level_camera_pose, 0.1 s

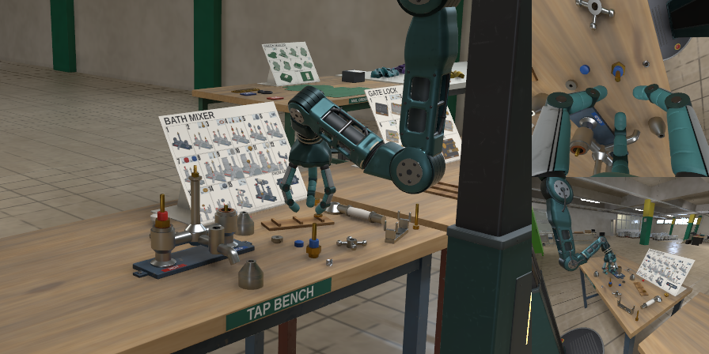R 102 480 1717, -1 100 -1, -19 -1 -98, 42, tips 0 -30 152, 25 15 152, -26 15 152. Base. Camera 1465, 0 24 97, 100 -1 0
R525620679499600499481499402042t500500500i500500500m500500500 B500500500

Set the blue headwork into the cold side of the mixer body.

R530625681500600500473500404042i500499500
